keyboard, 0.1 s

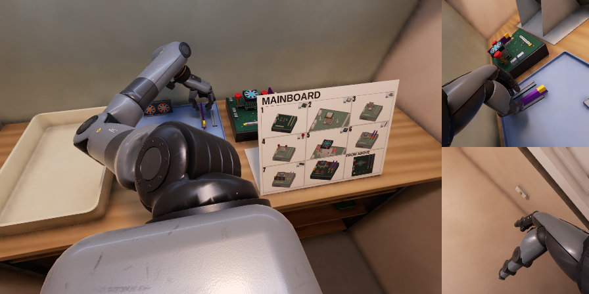R 511 174 -279, 66 4 75, 75 -8 -65, 96, tips 17 -13 122, 29 106 123, 6 107 125, -18 107 121. L -73 507 649, -1 100 0, -98 -1 -17, 22, tips 16 -27 123, 25 -66 125, 6 -66 124, -13 -40 67. Head 79 49. Camera 578, 0 75 66, 100 0 0

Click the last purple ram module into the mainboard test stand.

L> f3 e1
